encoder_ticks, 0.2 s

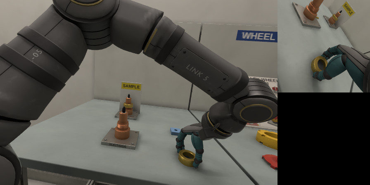R joints 28 31 -50 100 61 80 -124, 303 -325 866, 0 0 -100, 91 42 0, 46, tips 13 10 105, 21 68 106, 6 68 106. Torso joints 437. Base. Camera -30 -207 1087, 98 11 -17, 12 -99 9
2366,2398,1477,3184,2744,2958,640,46,13,10,105,21,68,106,6,68,106,437,0,0,2048

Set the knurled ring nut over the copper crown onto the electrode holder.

2366,2398,1477,3184,2744,2958,640,29,13,21,104,20,60,105,6,60,104,437,0,0,2048
